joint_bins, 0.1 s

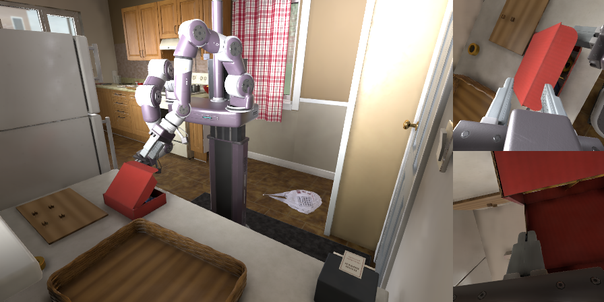R joints -18 68 46 92 22 -101 12, 478 -147 109, 97 -8 -25, 8 100 2, 1. L joints -23 23 36 113 -14 -33 -47, 469 -7 217, 52 -37 -77, -86 -20 -48, 44. Torso joints 818. Base. Camera 1064 709 566, -80 -48 -36, -52 86 1

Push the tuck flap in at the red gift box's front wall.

128 128 128 128 128 128 128 7 122 134 124 118 125 144 127 120 128 128 128 128
